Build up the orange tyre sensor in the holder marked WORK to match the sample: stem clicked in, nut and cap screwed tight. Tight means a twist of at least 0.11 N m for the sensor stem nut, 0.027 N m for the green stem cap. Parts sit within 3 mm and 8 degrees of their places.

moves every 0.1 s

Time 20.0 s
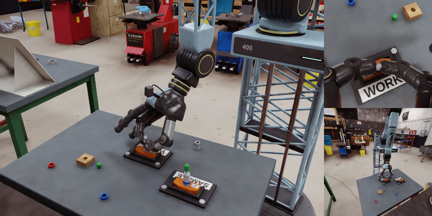C527 R486615417447577464441497581003t500486656i530596676m500512658r470595676e529446439

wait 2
R500505501t500510495m500483491
R500504501t500503498m500493497
R500503501t500499500i500501499m500499500
R500502501m500500501
R500501500m500501500
R500500500t500499500
Rt500497500m500502500
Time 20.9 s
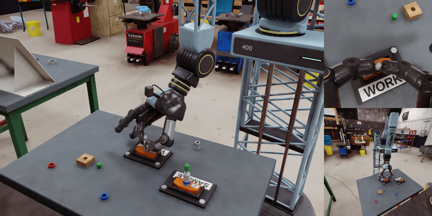C527 R486615417447577464441497581007t500484657i530596676m500514659r470594676e529446440

R500498500t500492500i500510495m500507500r500510495
R500491500t500489501i500519489m500511500r500517491
R500480500t500493501i500520488m500508501r500517490
R499466498501499499500i500517488m500504501r500516489e529468515
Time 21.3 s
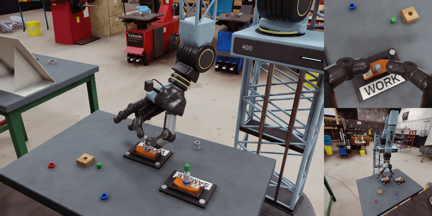C527 R486610417447577464441497581025t500475657i530615665m500523659r470611667e532442442

R497458495502498498500i500511492r500514490e537461522
R491468483505494494500i500507494r500510492e528469523
R484485473509490490500r500506495
R478496467512487487500i500501499
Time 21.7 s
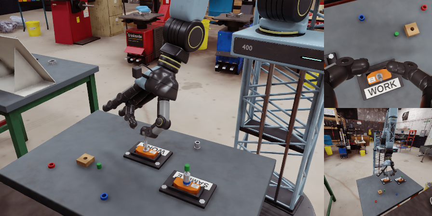C527 R481599409458585467433496574026t500474657i530620661m500524660r470621660e542430450

R478500464514486487500i500503497
R477503464516485488500i500503497r500505496
R476508461517485488500i500505496
R476513460517485488500r500503497
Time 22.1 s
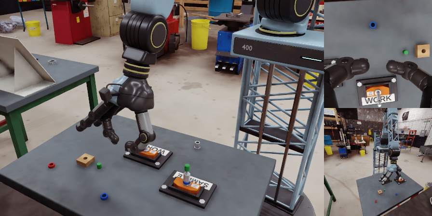C527 R472602394479596481418494558026t500474657i530621660m500524660r470625657e533435452

R477517461517485489500i500505496
R480521464516486491500
R484524469514488493500e475544471
R489525479510492496500e481538476
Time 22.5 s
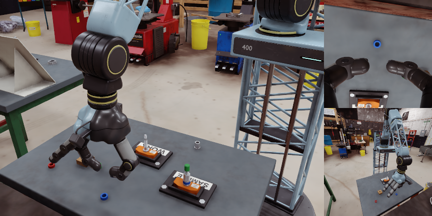C527 R464611381493600500409494540026t500474657i530625657m500524660r470625657e520453443

R493524488505496499500
R497519495502498500500
R499513498
R500507500
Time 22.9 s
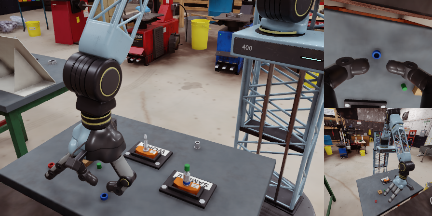C527 R463618379494600503407493537026t500474657i530625657m500524660r470625656e516462437

hold
hold
hold
R499505501t500501500m500499500
